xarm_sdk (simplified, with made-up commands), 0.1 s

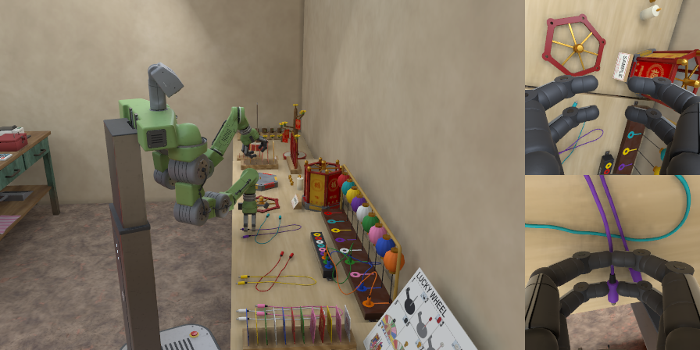R 427 77 20, -6 -14 -99, -41 -90 15, 0, tips 18 -6 131, 18 5 131, -18 12 129, -18 -12 130. L 597 357 298, 49 16 -86, 87 -11 48, 28, tips 18 22 131, 18 -22 131, -18 -22 131, -18 22 131. Base. Camera -333 -1738 1019, 39 85 -34, 91 -42 0
right.set_servo_cartesian([427.2, 76.7, 19.8, 171.2, -0.1, -24.5])
right.set_gripper_position(0)
right.move_thumb(18.3, -5.7, 131.2)
right.move_index(18.4, 5.2, 131.1)
right.move_middle(-18.4, 11.5, 129.5)
right.move_ring(-18.4, -11.6, 129.6)
left.set_servo_cartesian([596.9, 357.4, 297.8, 150.8, -11.0, 88.8])
left.set_gripper_position(189)
left.move_thumb(18.4, 22.0, 130.6)
left.move_index(18.4, -22.1, 130.9)
left.move_middle(-18.4, -22.1, 130.9)
left.move_ring(-18.4, 22.1, 130.9)
base.move(0.0, 0.0, 0.0)

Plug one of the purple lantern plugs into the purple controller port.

right.set_servo_cartesian([427.3, 76.9, 46.2, 171.1, 0.0, -24.6])
right.set_gripper_position(3)
right.move_thumb(18.7, 17.8, 109.2)
right.move_index(18.4, -28.0, 96.8)
right.move_middle(-18.4, -20.3, 101.4)
right.move_ring(-18.4, 20.3, 101.4)
left.set_servo_cartesian([596.6, 357.3, 297.9, 150.8, -11.0, 88.9])
left.set_gripper_position(192)
left.move_thumb(18.4, 22.1, 131.1)
left.move_index(18.4, -22.0, 131.0)
left.move_middle(-18.4, -22.0, 131.0)
left.move_ring(-18.4, 21.9, 131.2)
base.move(0.1, 0.1, 0.0)
